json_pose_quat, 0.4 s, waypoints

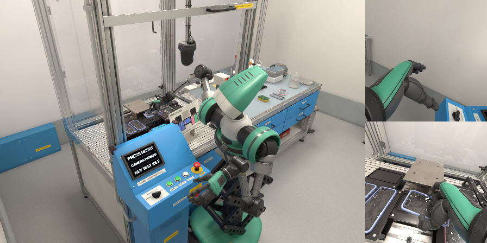R 227 -752 113, 45 1 -89, 6 -100 2, 39, tips 16 11 113, 15 85 113, 7 45 62, -10 43 56, -22 42 51. L 498 262 316, 69 -52 -50, -67 -73 -16, 96, tips 15 12 123, 21 -106 124, 4 -106 125, -13 -107 122, -28 -104 102. Base. Camera 937 903 1093, -44 -74 -51, -86 51 1
{"right": {"position": [0.227, -0.752, 0.113], "rotation": [0.000, 0.972, 0.032, 0.232], "gripper": 0.039, "thumb": [0.016, 0.011, 0.113], "index": [0.015, 0.085, 0.113], "middle": [0.007, 0.045, 0.062], "ring": [-0.010, 0.043, 0.056], "little": [-0.022, 0.042, 0.051]}, "left": {"position": [0.498, 0.262, 0.316], "rotation": [0.115, 0.791, -0.352, 0.487], "gripper": 0.096, "thumb": [0.015, 0.012, 0.123], "index": [0.021, -0.106, 0.124], "middle": [0.004, -0.106, 0.125], "ring": [-0.013, -0.107, 0.122], "little": [-0.028, -0.104, 0.102]}, "base": [0.000, 0.000, 0.000]}

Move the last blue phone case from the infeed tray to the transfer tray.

{"right": {"position": [0.263, -0.755, 0.095], "rotation": [-0.016, 0.968, 0.095, 0.231], "gripper": 0.024, "thumb": [0.016, 0.026, 0.110], "index": [0.017, 0.067, 0.109], "ring": [-0.010, 0.042, 0.057]}, "left": {"position": [0.498, 0.262, 0.317], "rotation": [0.115, 0.789, -0.351, 0.491]}, "base": [0.000, 0.000, -0.001]}
